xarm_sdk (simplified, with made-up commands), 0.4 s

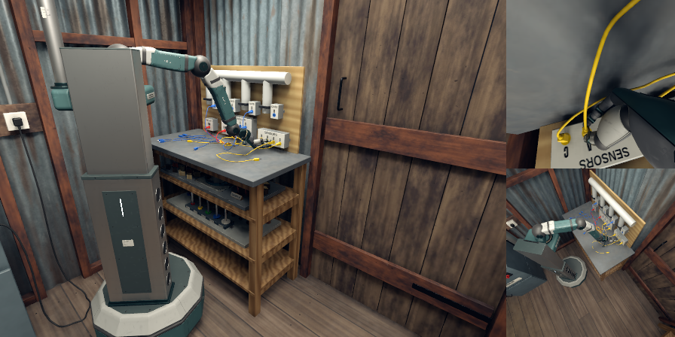R 335 -663 900, -1 -100 -1, 65 0 -76, 0, tips 4 35 123, 17 52 124, 6 45 63. Base. Camera -1179 -460 1325, 93 -7 -35, -7 -100 1
arm.set_servo_cartesian([335.5, -662.7, 899.9, -91.1, 40.3, 178.5])
arm.set_gripper_position(0)
arm.move_thumb(4.4, 34.5, 123.0)
arm.move_index(17.3, 51.9, 124.4)
arm.move_middle(6.5, 45.3, 62.6)
base.move(0.0, 0.0, 0.0)

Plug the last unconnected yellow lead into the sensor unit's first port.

arm.set_servo_cartesian([336.3, -666.8, 900.1, -91.0, 40.2, 178.5])
arm.set_gripper_position(4)
arm.move_thumb(16.9, 54.6, 116.6)
arm.move_index(20.1, 35.3, 116.7)
arm.move_middle(6.5, 45.0, 63.4)
base.move(0.1, 0.0, 0.0)
